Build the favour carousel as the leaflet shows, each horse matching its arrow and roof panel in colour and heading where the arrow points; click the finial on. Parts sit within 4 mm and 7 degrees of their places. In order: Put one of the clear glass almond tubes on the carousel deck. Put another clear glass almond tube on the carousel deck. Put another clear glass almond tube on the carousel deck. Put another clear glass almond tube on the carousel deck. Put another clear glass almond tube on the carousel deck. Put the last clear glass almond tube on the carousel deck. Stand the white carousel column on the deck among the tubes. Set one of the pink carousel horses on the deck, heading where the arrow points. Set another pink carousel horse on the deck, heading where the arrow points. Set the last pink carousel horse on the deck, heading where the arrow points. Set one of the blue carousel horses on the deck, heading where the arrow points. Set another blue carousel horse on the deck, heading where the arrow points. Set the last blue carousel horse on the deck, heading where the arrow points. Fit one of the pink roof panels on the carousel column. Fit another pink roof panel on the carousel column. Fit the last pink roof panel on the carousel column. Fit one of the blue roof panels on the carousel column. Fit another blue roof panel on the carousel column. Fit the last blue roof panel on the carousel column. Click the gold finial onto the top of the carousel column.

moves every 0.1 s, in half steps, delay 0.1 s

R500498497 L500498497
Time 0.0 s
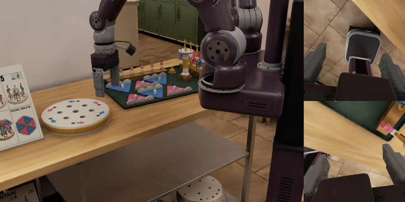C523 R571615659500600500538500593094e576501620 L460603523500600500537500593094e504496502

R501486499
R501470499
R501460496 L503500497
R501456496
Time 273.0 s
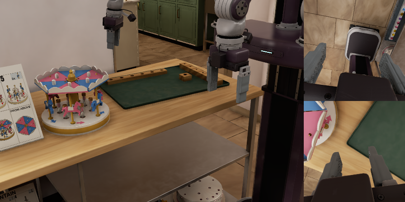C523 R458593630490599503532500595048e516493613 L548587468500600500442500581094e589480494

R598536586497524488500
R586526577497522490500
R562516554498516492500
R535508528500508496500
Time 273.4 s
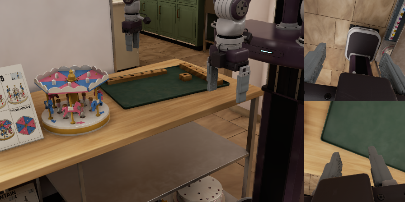C523 R478601649498600501549500587048e521494625 L548587468500600500442500581094e589480494

R516502511501504497500
hold
hold
hold
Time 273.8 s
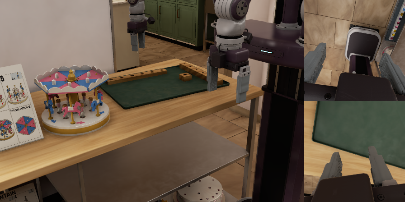C523 R482602653500600500552499585048e522494628 L548587468500600500442500581094e589480494

hold
hold
hold
hold
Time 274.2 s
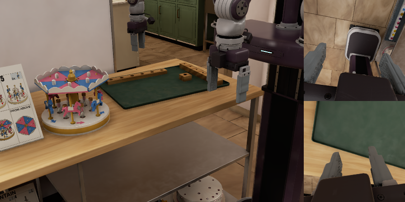C523 R482602653501600500552499585048e522494627 L548587468500600500442500581094e589480494

hold
hold
hold
hold
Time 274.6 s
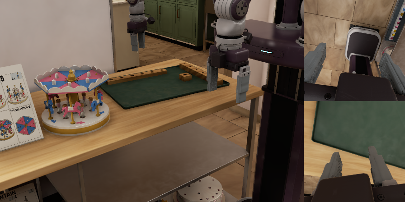C523 R482602653501600501552499585048e522494627 L547587468500600500442500581094e589480494

done
